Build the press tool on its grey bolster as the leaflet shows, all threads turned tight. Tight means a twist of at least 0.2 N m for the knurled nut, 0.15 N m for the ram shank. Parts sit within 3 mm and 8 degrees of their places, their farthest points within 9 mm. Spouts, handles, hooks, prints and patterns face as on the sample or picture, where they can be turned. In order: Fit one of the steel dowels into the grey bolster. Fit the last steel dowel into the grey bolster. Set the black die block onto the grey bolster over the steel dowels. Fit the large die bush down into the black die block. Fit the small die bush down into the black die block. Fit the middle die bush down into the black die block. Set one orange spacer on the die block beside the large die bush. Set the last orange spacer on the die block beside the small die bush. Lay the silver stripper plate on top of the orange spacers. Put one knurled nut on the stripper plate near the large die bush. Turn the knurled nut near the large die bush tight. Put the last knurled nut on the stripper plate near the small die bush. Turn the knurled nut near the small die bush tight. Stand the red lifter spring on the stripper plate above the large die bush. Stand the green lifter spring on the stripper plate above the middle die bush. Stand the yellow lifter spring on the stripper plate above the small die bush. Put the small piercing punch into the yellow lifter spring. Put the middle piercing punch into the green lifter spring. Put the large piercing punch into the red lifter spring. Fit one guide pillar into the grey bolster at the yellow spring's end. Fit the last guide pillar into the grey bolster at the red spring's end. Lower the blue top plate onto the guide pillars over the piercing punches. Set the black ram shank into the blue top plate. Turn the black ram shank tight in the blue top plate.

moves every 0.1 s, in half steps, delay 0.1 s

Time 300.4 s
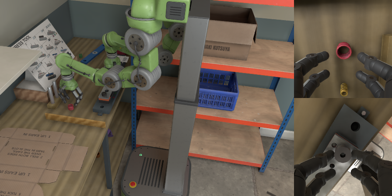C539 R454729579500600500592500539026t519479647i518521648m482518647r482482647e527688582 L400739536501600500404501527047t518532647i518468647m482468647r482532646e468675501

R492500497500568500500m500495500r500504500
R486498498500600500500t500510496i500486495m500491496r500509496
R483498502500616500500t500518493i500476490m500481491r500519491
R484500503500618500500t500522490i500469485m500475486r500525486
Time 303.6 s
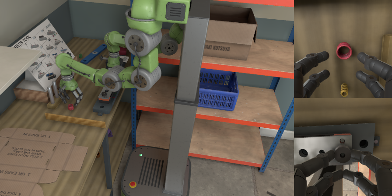C539 R456729582500600500515500599023t519481647i518520647m482506642r482494642e533671581 L400739536501600500404501527047t518532647i518468647m482468647r482532646e468676501

R502500508500436500500t500498500i500501500m500501500r500498500
R500498513500408500500t500498500i500502500m500502500r500498500
R496498515500392500500t500495500i500504500m500507501r500493501
R492500515500388500500i500503499m500512502r500489502
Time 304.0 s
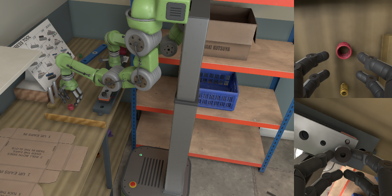C539 R456729585500600500455500589029t519477647i518523647m482509643r482490643e532674580 L400739536501600500404501527047t518532647i518468647m482468647r482532646e468676501

R490500512501390502500t500498500m500512503r500488503
R489500510500390500500t500501500i500500499m500510503r500490503
R487498506500390500500
R484498503500390500500
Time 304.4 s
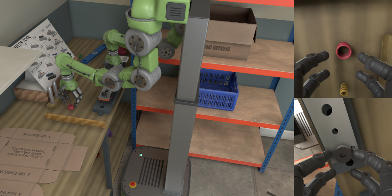C539 R454729587500600500408500538033t519475647i518524646m482521646r482479646e530677580 L400739536501600500404501527047t518532647i518468647m482468647r482532646e468676501

R485498501500390500500m500502501r500498501
R485500496500388500500
R485500492501388502500m500501500r500499500
R488500488500390500500
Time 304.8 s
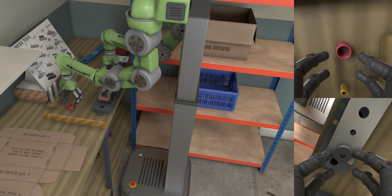C539 R450729587500600500409500458032t519476647i518524646m482524647r482476647e526680580 L400739536501600500404501527047t518532647i518468647m482468647r482532646e468676501

R491498487500390500500
R493498486500390500500
R495498485501390502500
R498498483500390500500
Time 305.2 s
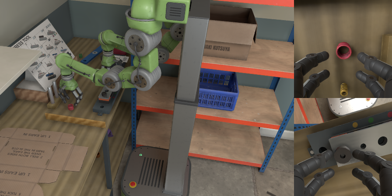C539 R448729585500600500468500405032t519476647i518524646m482524646r482476646e523684581 L400739536501600500404501527047t518532647i518468647m482468647r482532646e468676501

R502500481500390500500
R505500482500390500500
R510500484500390500500
R513500485500390500500
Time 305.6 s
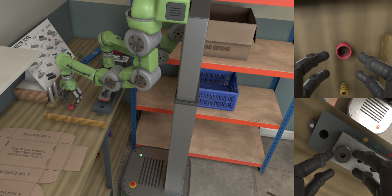C539 R448729581500600500547500412032t519476647i518524646m482524646r482476646e522687581 L400739536501600500404501527047t518532647i518468647m482468647r482532646e468676501

R514498487500390500500e510504502
R517498489500390500500
R519500493500388500500e516500501
R519500497500388500500e516500501
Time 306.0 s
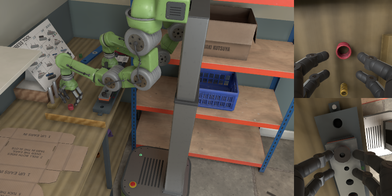C539 R451729578500600500599500485032t519476647i518524646m482524646r482476646e525688582 L400739536501600500404501527047t518532647i518468647m482468647r482532646e468675501

R519500502500390500500e516500501
R518500505500398500500
R513498503500436500500
R504498500500476500500
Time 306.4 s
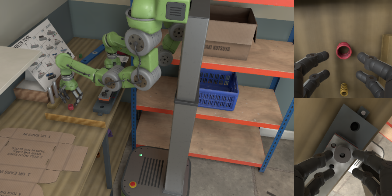C539 R454729579500600500586500550032t519476647i518524646m482524646r482476646e528689582 L400739536501600500404501527047t518532647i518468647m482468647r482532646e468675501

hold
hold
R500500500500508500500t500503499i500498500m500498500r500502500
R499500498500514500500t500506499i500493500m500492500r500508500
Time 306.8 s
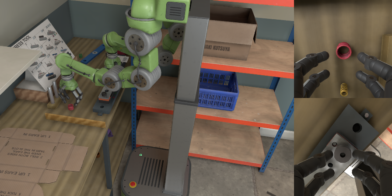C539 R454729579500600500586500551032t519476647i518524646m482524646r482476646e528689582 L400739536501600500404501527047t518532647i518468647m482468647r482532646e468675501

R499498498500522500500t500505500i500490500m500490500r500510500
R496498497500534500500t500504500i500496500m500495500r500505500
R492500497500564500500t500499500i500502500m500495500r500505500
R487500497500594500500t500508497i500489496m500491496r500509496
